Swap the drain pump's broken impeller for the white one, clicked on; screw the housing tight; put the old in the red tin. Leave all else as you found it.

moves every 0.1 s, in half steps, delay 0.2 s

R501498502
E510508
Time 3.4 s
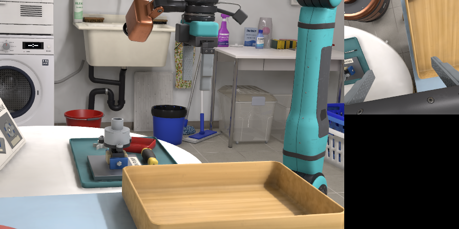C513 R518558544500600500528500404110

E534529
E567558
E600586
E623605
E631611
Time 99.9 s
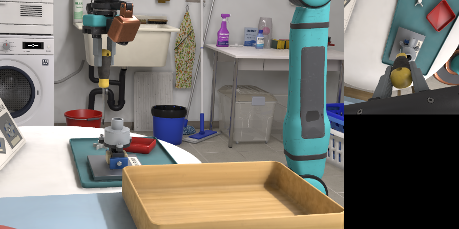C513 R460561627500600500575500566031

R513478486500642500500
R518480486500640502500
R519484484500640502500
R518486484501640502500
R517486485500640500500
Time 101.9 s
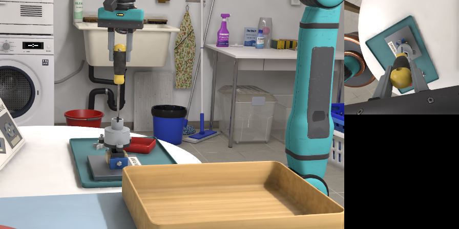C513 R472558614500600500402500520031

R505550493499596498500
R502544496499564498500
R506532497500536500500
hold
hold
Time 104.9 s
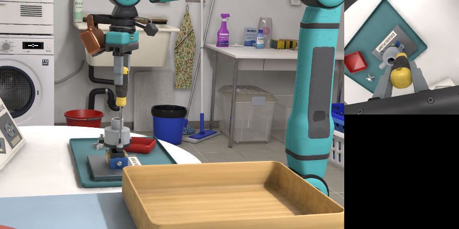C513 R473571612500600500482500402031

R502504500500352500500
R502504501500352500500
R502504501500352500500
R501504501500352500500
R503504500500354500500
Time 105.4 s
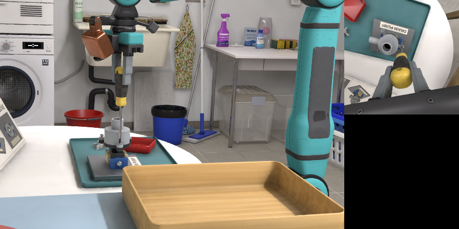C513 R473571612500600500575500434031

R503504501500354500500
R502504502500354500500
R502504498502352500500
R502504498502352500500
R503504499502352501500
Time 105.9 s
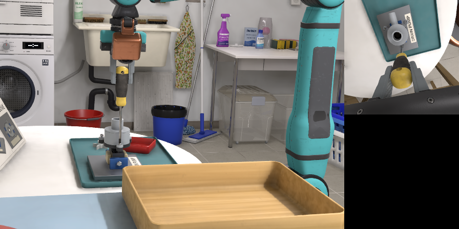C513 R473571612499600499592501540031

R502504501500352500500
R501504501500354500500
R501504502500386500500
R501504497502432499500
hold
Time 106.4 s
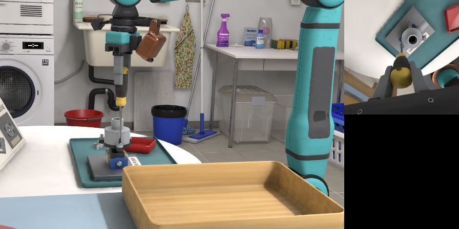C513 R473571612500600499523501597031

R502504502500490500500
hold
hold
hold
R502496500
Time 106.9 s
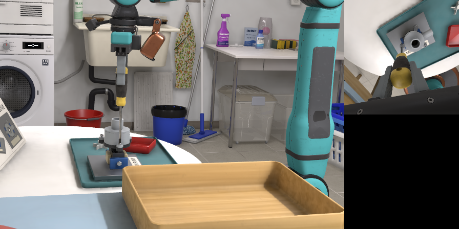C513 R473571612500600499502501600031

R502490498502508500500
R502488498502546500500
R502490500500588500500
R500494500500622500500
R502496502498636500500
R500496500500642500500
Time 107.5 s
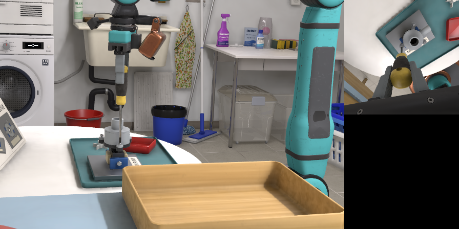C513 R473570611500600500530500595031

R504496502498642501500
R500496500500642500500
R501498503498642499500
R501498503498642499500
R502498500500642500500
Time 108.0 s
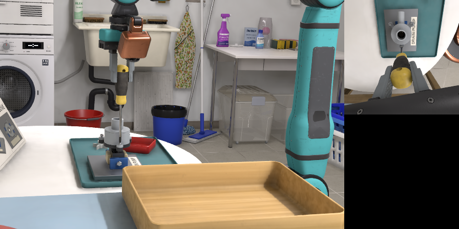C513 R473569611500600500596500526031

R502496502500642500500
R502496501500644500500
R501498502500644500500
R504498499501644502500
R504498498502642501500
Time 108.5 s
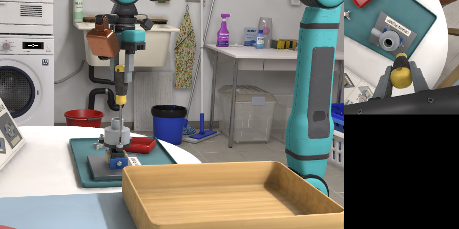C513 R473569612500600499573499432031

R503496502500642500500
R502496501500642500500
R502498500500644500500
R502498500500644500500
R502498501500642500500
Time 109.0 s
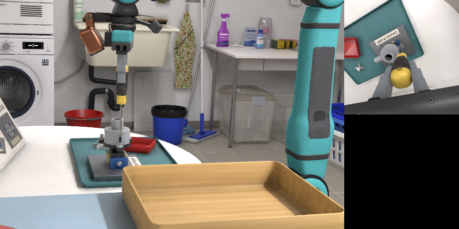C513 R473569612500600499481499402031

R503496501500642500500
R503498500500642500500
R503498500500644500500
R503498499500640500500
R501502498501606498500
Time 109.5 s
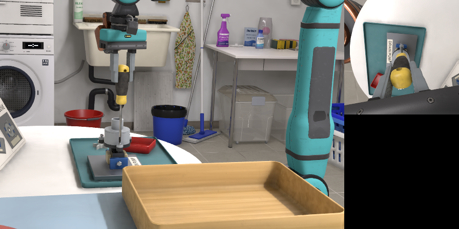C513 R473569612499600500407499464031

R500510498
R500512500500488498500
R502508502500428500500
R503504504498384500500
R502504500500364500500
